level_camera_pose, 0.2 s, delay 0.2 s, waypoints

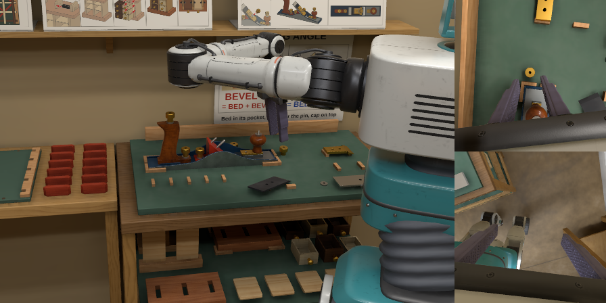R 682 380 1104, 0 100 0, 96 0 -27, 128. L 167 596 1412, 18 98 8, 45 0 -89, 42. Base. Camera 682, 2 42 91, 100 -4 0
R671595526500600500596500473128 L542649603518598508545500411042 B500500500

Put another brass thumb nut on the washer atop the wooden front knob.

L544651604517598509544501410042
